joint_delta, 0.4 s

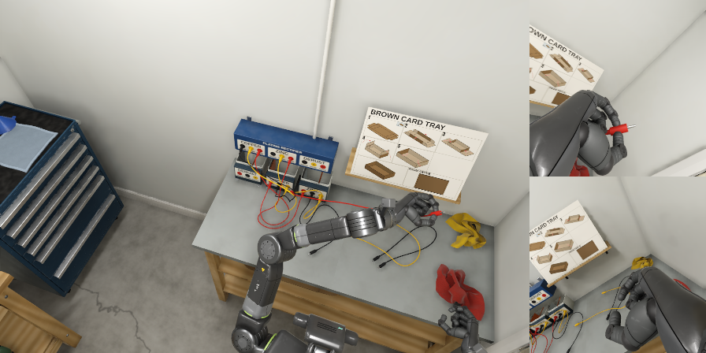R joints 147 89 -96 123 -77 55 -92, 425 -263 370, 31 85 -42, 94 -35 -1, 9, tips 17 29 106, 18 64 108, 6 43 74, -10 40 66, -22 39 59. L joints 146 10 -74 57 89 -57 111, 516 -102 678, 25 -95 -18, -97 -26 0, 0, tips 16 -35 106, 20 -56 108, 7 -45 63, -10 -43 55, -22 -42 51. Torso joints 195. Base. Camera -195 -20 1602, 49 34 -81, 56 -83 -1

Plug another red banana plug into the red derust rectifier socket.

Rt500500500i500500500m500500500r500500500l500500500 L504493501488496501501500t503484490i501515491m500500500r500500500l500500500 B500500500
